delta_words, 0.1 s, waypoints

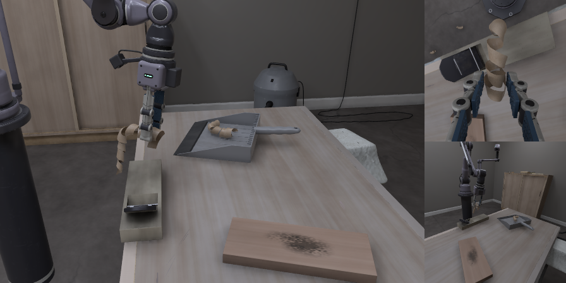R -130 328 744, -15 98 -8, 27 12 95, 31. Camera 1218, 0 43 90, 100 0 0

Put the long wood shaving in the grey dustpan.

R right 4 down 2 away 11 tipaway 2 cw 5 tipleft 1 close 4
